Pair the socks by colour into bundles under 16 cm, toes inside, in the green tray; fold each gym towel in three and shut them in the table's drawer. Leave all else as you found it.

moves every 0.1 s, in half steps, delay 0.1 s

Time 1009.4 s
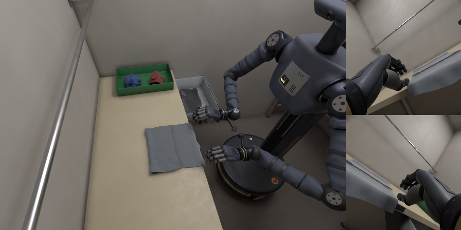C550 R534697406414550494451414490018t515530624i521563625m505564625r488564622l473566609e598686492 L545697352413549492548587509018t515470624i521437625m504437625r487436622l472434610e647670298

R518550501503510519500 L518550503498506522500
R508552500503510519500 L508554501498504522500e489528528
R504554499501510516500 L504556501498502520500e483530534
R502552498500508512500 L502552500497502518500e485530536
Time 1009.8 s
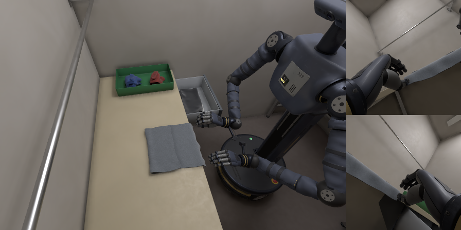C550 R538707407407537502463407493018t515530624i521563625m505564625r488564622l473566609e602690485 L549707353406533495533594506018t515470624i521437625m504437625r487436622l472434610e647675303

R502546500500506510500 L504548501497502514500e485526536
R502538500500504508500 L502542500498502512500
R500528500501504506500 L500528500499502508500
R500518500 L500516500499500504500
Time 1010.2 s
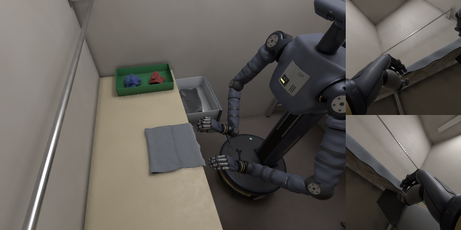C550 R539717407404528506472404494018t515530624i521563625m505564625r488564622l473566609e605692477 L550717353402521496521598504018t515470624i521437625m504437625r487436622l472434610e644681311

L500508500
hold
R500500500
hold
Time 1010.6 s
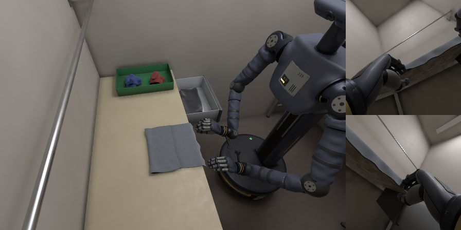C550 R539719407404527508473404494018t515530624i521563625m505564625r488564622l473566609e606693475 L550719353402519496519598504018t515470624i521437625m504437625r487436622l472434610e643682313

Lt500493500i500492500m500492500r500492500l500491500
Lt504475493i499489501m500491500r501489501l502490500
Lt504474492i499485502m500486503r501485502l502486499
Li500485501m500485503r501485501l502486498
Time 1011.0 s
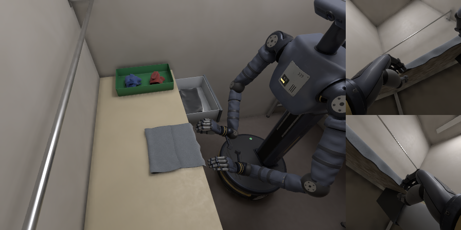C550 R539719407404527508473404494018t515530624i521563625m505564625r488564622l473566609e606693475 L550719353402520496519598504011t517454621i521427626m504429625r488427623l473425610e643682313

Li501485500m500485502r499485501l499487498
Li501485499m500484501r499485500l498487497
Li501485498m500484500r499485499l497488496
Li501485497m500484499r499485497l497488495
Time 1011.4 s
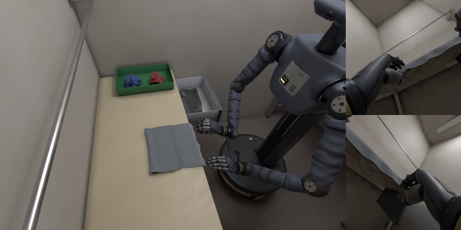C550 R539719407404527508473404494018t515530624i521563625m505564625r488564622l473566609e606693475 L550719353402520496519598504020t519443616i521407626m504408629r487407624l473407607e643682313

Li501485496m500484498r499485496l497488494
Li501485495m500484497r499485495l497489494
Li501485494m500484496r499485494l497489493
Li501486493m500484495r499485493l497491494
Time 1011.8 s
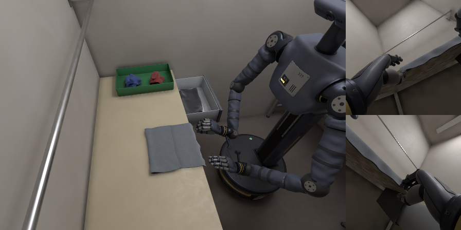C550 R539719407404527508473404494018t515530624i521563625m505564625r488564622l473566609e606693475 L550719353402520496519598504040t519442616i523387621m504387626r486387619l469392599e643682313

Li501490494m500485493r499488494l498493495
Rt500507500i500508500m499508500r500509500l500508500 Li501494496m500485492r499492496
Rt504526493i500511501m500510501r500511501l502509501 Li501494496r500495497
Rt504526492i499515502m500515504r501515502l502514499 Lr500496498l499499499
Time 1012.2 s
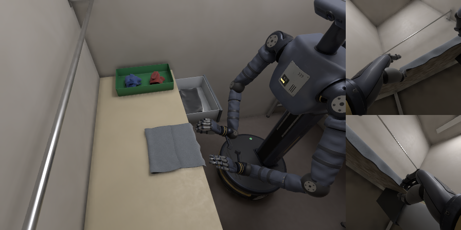C550 R539719407404527508473404494018t516534624i521567625m504568625r488569622l473570609e606693475 L550719353402520496519598504056t519443617i524376615m504367617r485372612l467384594e643682313

Ri500515501m500515503r500515501l501514498 Lt496501501i500494496
Ri501515500m500516502r499515500l499513498 Lt495502501
Ri501515499m500516501r499515499l498513497 Lt496503501i500498498
Rt500501499i501515498m500516500r499515498l497512496 Lt497503502i500498498
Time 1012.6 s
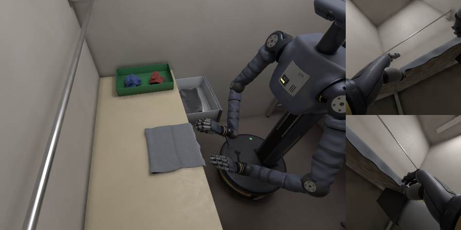C550 R539719407404527508473404494015t519557617i521587627m504588629r488589623l474588608e606693475 L550719353402520496519598504061t515444617i524371612m504364616r485369610l466383593e643682313

Ri501515497m500516498r499515497l497512496 Li500497498
Ri501515496m500516497r499515496l497512495 Lt498502501
Ri501515495m500516496r499515495l497511494 Lt499502501
Ri501515494m500516495r499515494l497511493 Lt500501500i500499499
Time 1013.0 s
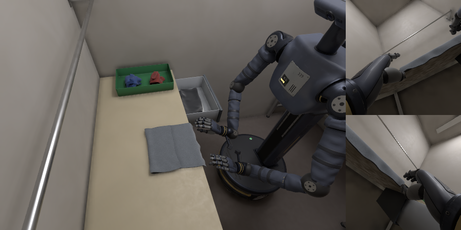C550 R539719407404527508473404494035t519558616i522607623m504609627r486609619l470604602e606693475 L550719353402520496519598504065t512447619i524370611m504364616r485369610l466383593e643682313

Ri501514493m500515494r499513494l497509494 Lt501499500
Ri501513492m500515493r499509496l498506496 Lt501498499
Ri501511492m500512494r499506497l499504497 Lt501498499i501497498
R498500500i501507495m500508496r500505498
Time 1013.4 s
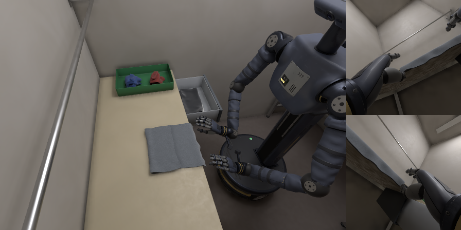C550 R539719407404527508473404494055t520558616i524625614m504629619r485624613l467615594e606693475 L550719353402520496519598504063t513446619i524372612m504364616r485369610l466383593e643682313

R496502499t499500500m500505498 L496500499t500499499i500498498
R492502499t495499500r500504499 L490500498t500499499i500501500
R488504498t494498501r500503499 L486500497500500502500
R484504497 L484500497t501499499
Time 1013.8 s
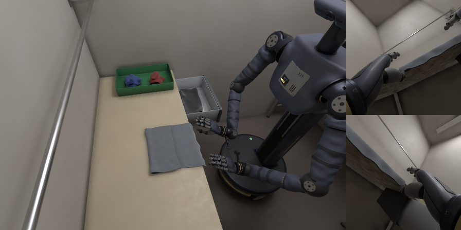C550 R538720407404527508473404494061t516557616i524631610m504636616r485630611l466616593e606692474 L548719352402519496519598504063t513445618i524370610m504364616r485369610l466383593e643682313

R482504497t498498501 L482498497
R480502496t498498502 L482498497500500502500
R480502496t499498502 L482500497t499500500
R482500497t499497502 L480500496
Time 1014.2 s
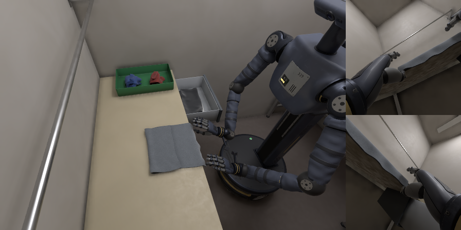C550 R533720406404527508473404494064t512554618i524630610m504636616r485631610l466616593e604692472 L544719352402518496518598503062t514444617i524370610m504364616r485369610l466383593e640683314

R482500497t499497501 L480500496t500501501
R480500496t500499500 L482500497
R480500496t501501499 L482500497t500502501
R482498497t501503499 L480500496t498502502
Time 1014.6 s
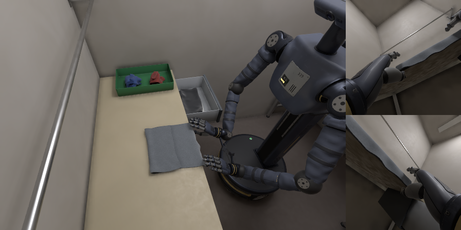C550 R529721405404527508473404494066t512552619i524630610m504636616r485631610l466616593e603691470 L540719351402518496518598503063t514445618i524370610m504364616r485369610l466383593e638683316

R482498497t502503498 L482498497t499501501
R486496497 L486494497t499501501
R492494499t500502499 L492490499t500502501
R502492500t500502499 L502488500t500501500
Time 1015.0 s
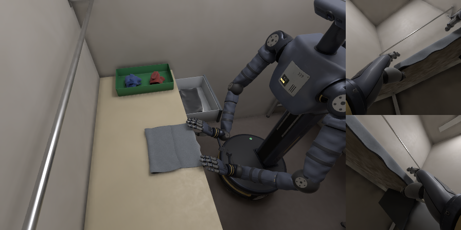C550 R526720404404527508473404494063t514556617i524630610m504636616r485631610l466616593e601690468 L537719350402518496518598503065t512447619i524370610m504364616r485369610l466383593e636683316

R510488502 L510488502
R514488503t501500500 L512488502t500499499
R514486503 L512488502t501498499
R510484502t499495502 L508484501500500498500t501497499
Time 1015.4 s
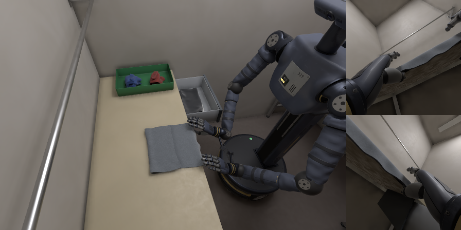C550 R528717405404527508473404494062t514557617i524630610m504636616r485631610l466616593e601691470 L538716350402518496518598503065t512447619i524370610m504364616r485369610l466383593e637682314

R504482501500500498500t499497501 L504482501501500496500t501497499
R502480500 L502480500501500494500t500498499
R504480503500500498500 L504480501501500494500
R507482503501500496500t500501500 L506480501501500492500
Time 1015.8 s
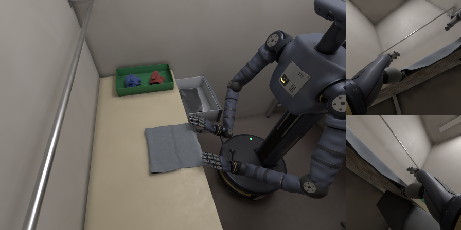C550 R529713405404528508471404494065t513553618i524630610m504636616r485631610l466616593e601690473 L539712351402522496522598504062t513444618i524370610m504364616r485369610l466383593e639680311

R510484502501500496500 L508482501501500492500t501500500
R506482501501500494500t500500501 L506480501502500490500
R500480500501500494500t499499501 L500482500502500488500t500501500
R496482499501500494500 L496484499502500490500
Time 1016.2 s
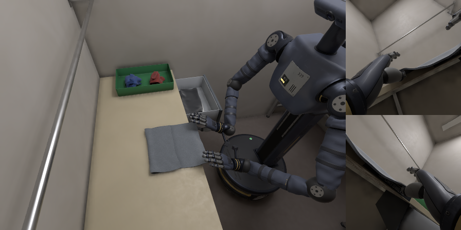C550 R530710405406532508467406493065t513554619i524630610m504636616r485631610l466616593e601690477 L541708351404529496529596505062t514444618i524370610m504364616r485369610l466383593e642677306

R492486499501500494500t498499500 L494488499501500492500t499500500
R492492499501500496500t499500500e489494502 L494492501
R494496499500500498500t501501499 L496496499501500496500t499500500
Rt502502499 L498498500t500501500
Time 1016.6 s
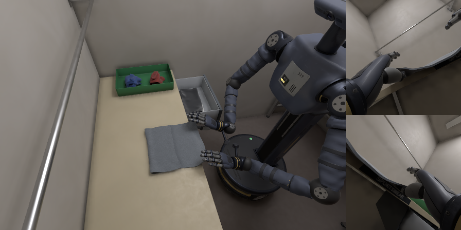C550 R529707405407536508464407493066t511553619i524630610m504636616r485631610l466616593e600689478 L539706351406534497534594506062t513444618i524370610m504364616r485369610l466383593e642675304

Rt501502499
Rt501502499
Rt500502499
hold
Rt501501500
Rt501500500 Lt500500501i499505505m500511506r501510506l502504504
Rt500499500 Li498505505m500515508r502514508l505506505
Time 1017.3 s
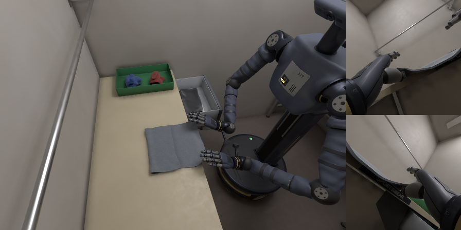C550 R529707405407536508464407492062t513556617i524630610m504636616r485631610l466616593e599689478 L539706351406535497534594506063t513445618i524370610m504364616r485369610l466383593e643675304

Rt499499501 Lt500501501i498514508m500515507r501514508l502506505
Rt500499500 Lt498502501i500514508m499516506r499515506l498511508
Rt500499501 Li501514507m499516504r498515505l498511507
Rt500499501 Lt500500499i500515506m499516504r499515504l499512507
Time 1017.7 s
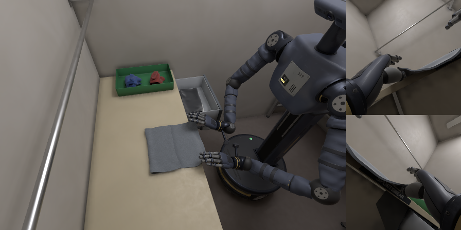C550 R529707405407536508464407492063t513555618i524630610m504636616r485631610l466616593e599689478 L539706351406535497534594506047t513446619i522386621m504383625r486387620l468392600e643675304

Lt502499499i499515504m500516502r501516503l500513506
Rt499499500 Lt505497498i499515504m500516502r501516502l501513505
Rt499499500 Lt507496498i499511502m501516500r501516501l503513504
Rt500500499 Li500506501m501516499r501515500l503511502
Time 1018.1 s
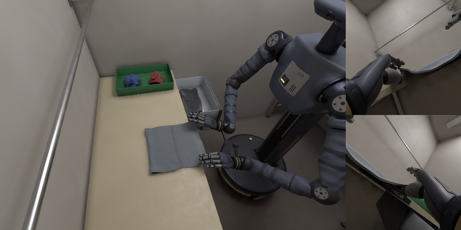C550 R529707405407536508464407492064t513554619i524630610m504636616r485631610l466616593e599689478 L539706351406535497534594506024t514445618i522408628m503405629r486408624l466409609e643675304

Rt501501499 Li500506500m501516498r501515499l503508501
Rt500502499 Lm500515497r501512498l502506500
Rt500503499 Li500504500m500512497r501509498l502505500
Rt500502499i499494504m500490505r501490506l502496504 Li500507499r501505498l501505500
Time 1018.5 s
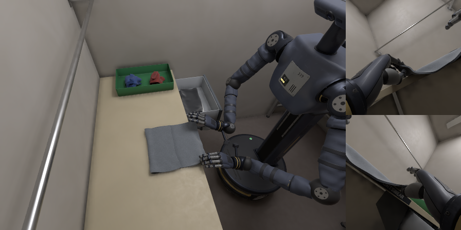C550 R529707405407536508464407493064t513555618i524630610m504636616r485631610l466616593e599689478 L539706351406535497534594506006t520442616i522417629m504426627r487427623l470421611e643675304

Ri498495504m500485508r502486508l504494505 Ll501505499
Rt501500500i498486508m500485507r501486508l501493506 Li500506499
Ri500486508m499484506r499485506l498489508 Li499507499l501503499
Rt501499501i501486507m499484505r498485505l498489507 Li499507499
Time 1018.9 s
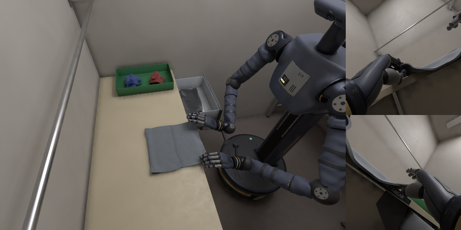C550 R529707405407536508464407493051t513557617i523623615m504622623r486618618l469610598e599689478 L539706351406535497534594506000t520442616i522424628m504432625r488432622l472428610e643675304

Rt500498501i500485506m499484504r499484504l499488507 Li500505498
Ri500485505m500484503r500484503l500488506 Li500504498
Rt501499501i499485504m500484502r501484502l501487505 Li500504499
Rt505502498i499485502m500484500r501484501
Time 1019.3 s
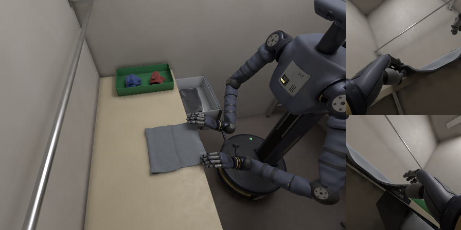C550 R529707405407536508464407493032t514555618i523602624m503601629r485597624l466595607e599689478 L539706351406535497534594506000t520443617i521429626m504432625r488432621l472429609e643675304

Rt505503498i499484502m501484500r502485500l502494502
Ri499484500m501484498r501485499l502494501
Ri499485499m501485497r501489498l502496501
Ri499486499m500488497r501492498l501499500
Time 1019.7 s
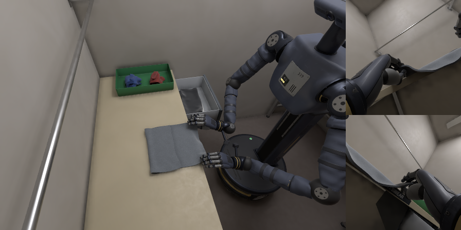C550 R529707405407536508464407493009t519557616i522582627m504580629r487577625l468584611e599689478 L539706351406535497534594506000t520443617i521429626m504432625r488432621l472429609e643675304

Rt496482508i500491499m500490498r501489498l504502498 Lt495516508i500508499m500504500r500504500l500504500
R500498500500500498500t496483508i500491499m500492499 L500498500t495515508i500509499m500505500r500505500l500505500
R500496500i500491499m500493499r500492499l502500499 L500496500500500498500i500509499m500505500r500505500l500505500
R502492500499496496500t499498502m500494500r500494499l500497500 L500494500501500496500t499499501i500506500m500505500r500505500l500506500
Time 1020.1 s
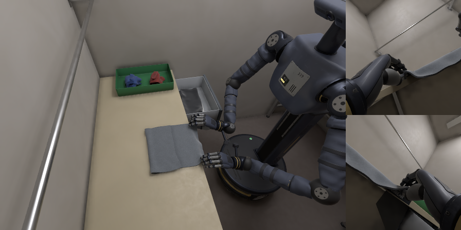C550 R529707405407536508463407492007t516545623i521567626m504565626r488563622l472583610e599689479 L539706351406535497534594506004t516454623i521435626m504435625r488436622l472433609e643675304

R502488500499494494500t500504500i500495500m500494500r500494500l500496500 L502490502501500494500i500505500m500505500r500505500l501506500
R502488502499496494500t500505500i500495500m500494500r500495500l500496500 L502490502501498494500i500506500m500505500r500505500l501506500
R500488502499496494500i500495500m500494500r500495500l500496500 L500490500501498494500i500507500m500506500r500505500l500506500
R500492500499496494500t500504500i500494500m500494500r500495500l500496500 L500492500i499508499m500506499r500505500l500505500
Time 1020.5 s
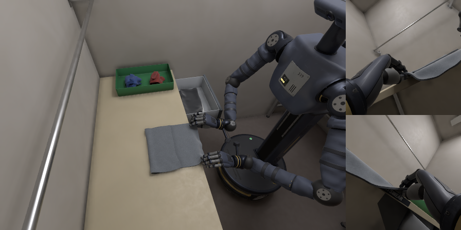C550 R529705405408540506460409492001t515543625i521560626m504558626r488556622l472579609e599689481 L540704351408538496538592507001t515456625i522441626m504441626r488442622l473440609e643674302

R500494500i500493500m500493499r500495500l500496500 L500496500500500498500t500496499i499509498m500506499r500505500l500506500
R500498502i500492499m500492498r500495500l500496500 L500500500500500498500t500499499i499506498m500505500r500505500l500506500
Ri500490498m500491498r500496500l500496500 Lm500505500r500505500l500506500
Rt500512496i499492497m501495497l500493500 Li500504499m500505500r500505500
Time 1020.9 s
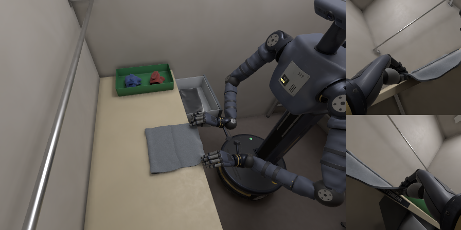C550 R529704405410543504457410491000t515541626i522557627m503554627r488550622l472574609e599688483 L540703351409541496540591508000t514458625i521444627m504448625r488448622l472448610e644673302

Rt502527490i498485495m501492496l500486500 Lt501491497i500507498m500501499
Rt504540481i497479490m501489493l501479500 Lt503477490i499515494m501503497
Rt505543478i497476489m501487493l501483499 Lt505464482i498521490m501506495
Rl501490499 Lt506463480i497523489m501507495
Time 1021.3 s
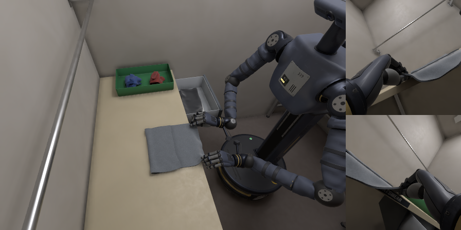C550 R529704405410542504457410491000t515542626i522554627m502552626r488547622l471559610e599688483 L540703351409541496540591508000t514457624i522445626m504451624r488453622l472451610e644673302

Lm500507497
hold
hold
Ri496476489 Lt505468482
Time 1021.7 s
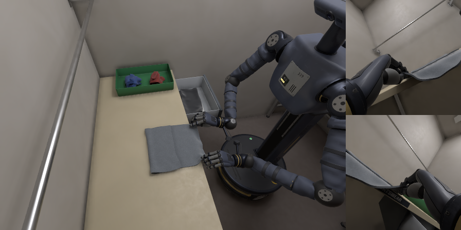C550 R529704405410542504457410491000t516544625i523555627m501550625r488547622l472549609e599688483 L540703351409541496540591508000t515453623i523445626m503453623r488453622l472451609e644673302

Lt505468482
hold
L502498500
R504498501 L506498501t505468482
R511498504498498498500 L510498502498498498500
R519498506498496498500 L520498504499498496500
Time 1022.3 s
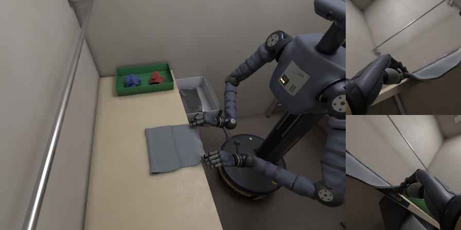C550 R529704405410542504457410491000t516544625i522555627m501550625r488547622l472549609e599688483 L540703351409541496540591508000t515452623i523445627m503455623r488453622l472451609e644673301

R527496507498496498500 L528496505501498494500
R535494511499494496500 L534494504501498494500
R537492511499494496500 L538492505499496494500e517490487
R539492509498496498500 L539492507499496494500
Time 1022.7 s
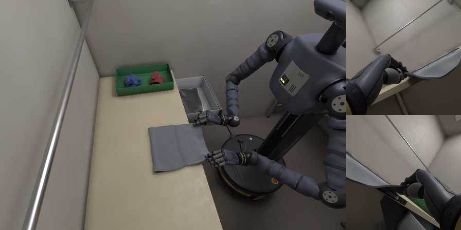C550 R535703407411545500455411491000t516544625i522555627m501550625r488547622l472549609e601688488 L546702352410544495544589509000t515452623i523445627m503455623r488453622l472451609e648672300

R539494507498496498500e511500518 L537492507
R539494507e509500516 L537494507500500498500
R537494509 L539496509
R539496507 L539494507
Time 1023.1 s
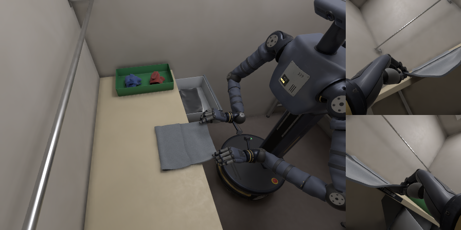C550 R544701408412547497454412490000t516544625i522555627m502550625r488547622l472549609e604689492 L554701353412547493547588509000t515452623i523445627m503455623r488453622l472451609e652670298

R539494507 L539494507
R537490507 L537490507
R531486506 L533486506
R518476503501500492500 L516474503501500492500
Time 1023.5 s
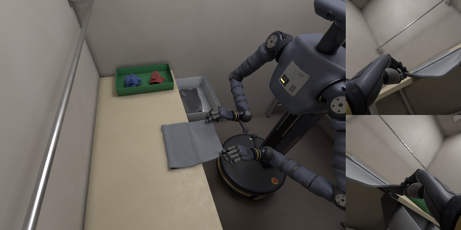C550 R552700410412547497454412490000t516544625i522555627m502550625r488547622l472549609e608690495 L563700355412547493547588509000t515452623i523445627m503455623r488453622l472451609e656669296

R500466500503500486500e491496504 L498466500503500486500
R488460498503500484500e482494499 L489460496503500484500
R484460497503500484500e483494495 L487460495503500484500
R482460497503500484500 L485460495503500484500
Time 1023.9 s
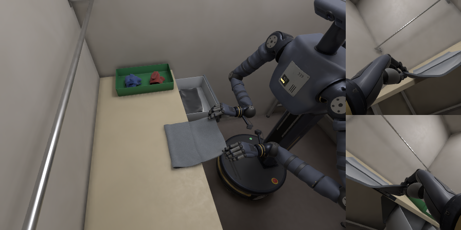C550 R554693410416554498446416489000t516544625i522555627m502550625r488547622l472549609e607689495 L564693355417555494554583511000t515452623i523445627m503455623r488453622l472451609e657665293

R480462496503502482500 L481464494503500482500
R476464496504500480500 L475464493504500480500
R471466494504500478500 L473468493504500478500e470474486
R469470494504500478500 L469472492504500476500
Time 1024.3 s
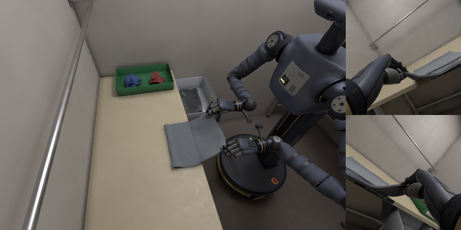C550 R549685410424565500435425487000t516544625i522555627m501550625r488547622l472549609e603688493 L560685354425566496565575513000t515451623i523445627m503455623r488453622l472451609e654660290

R467474494504500478500 L467474492504500478500
R468478496504500480500e469486480 L469478492503500482500
R474484495503500486500e472486485 L475484493503500484500
R482490499502500490500 L482490497502500488500
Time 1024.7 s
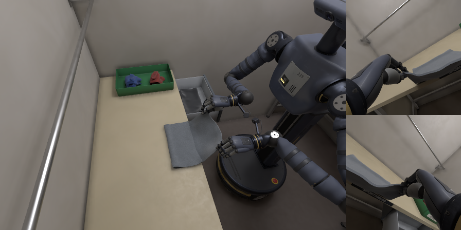C550 R543680408436577502424437485000t516545625i522555627m501550625r488547622l472549609e596686487 L554680352436577498576563515000t515451623i523445627m503455623r488453622l472451609e647655288

R490494500499500494500 L490494498501500494500
R496496499 L496496499
R500498498500500500500
R500500500
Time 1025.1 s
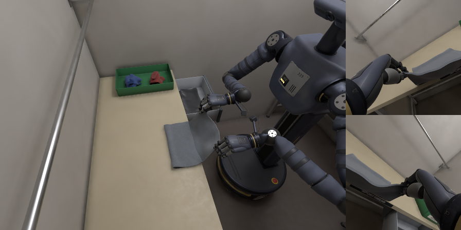C550 R540679408440580502421441485000t516545625i522556627m501550625r488547622l472549609e594685486 L551679351441581499580559515000t515451623i523445627m503455623r488453622l472451609e644654288

hold
hold
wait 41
R496498499501500496500 L496498499501500496500
R490496498501500494500 L490498498501500494500
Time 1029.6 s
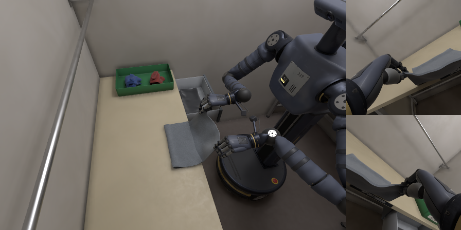C550 R540679408440580503421441484000t516545625i522556627m501550625r488547622l472549609e594685486 L551678351441581499579559515000t515451623i523445627m503455623r488453622l472451609e644654288

R480496498502500490500 L481496494502500490500
R472496497503500486500 L473496493505500485500
R466494496501500482500 L467494492506500481500
R462494495502500478500 L463494491504500478500
